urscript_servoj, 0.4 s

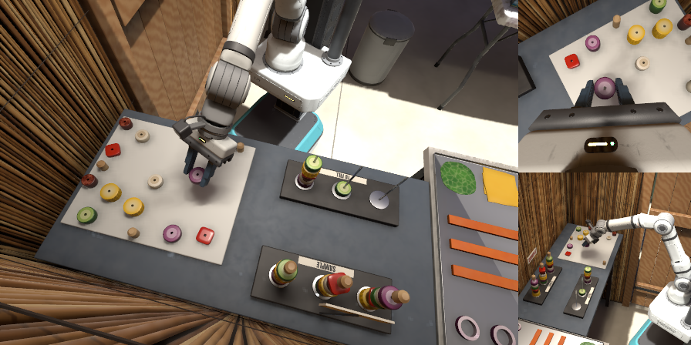R joints -18 25 91 -18 35 -149, 703 166 101, 54 -2 -84, -2 -100 1, 40. Torso joints 348. Camera 857 415 665, -39 -22 -89, -60 80 6
servoj([-0.3122, 0.4280, 1.5931, -0.3214, 0.6058, -2.5989])
rq_move(162)
set_torso([0.348])

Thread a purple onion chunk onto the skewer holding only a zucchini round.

servoj([-0.4605, 0.3284, 1.6256, -0.3164, 0.6831, -2.5819])
rq_move(167)
